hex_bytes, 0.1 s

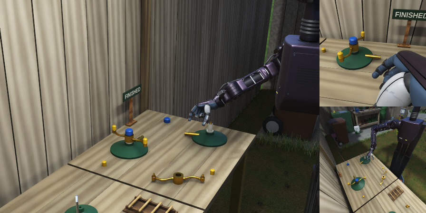R 179 688 1517, -39 78 -49, -78 0 62, 39, tips 13 4 104, 12 74 105, 5 36 62, -8 34 55, -18 33 50. Base. Camera 849, 1 38 92, 100 -3 0

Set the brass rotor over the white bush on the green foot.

86F7FB87989B808755857800800800800800800800800800800800800800800800800800800
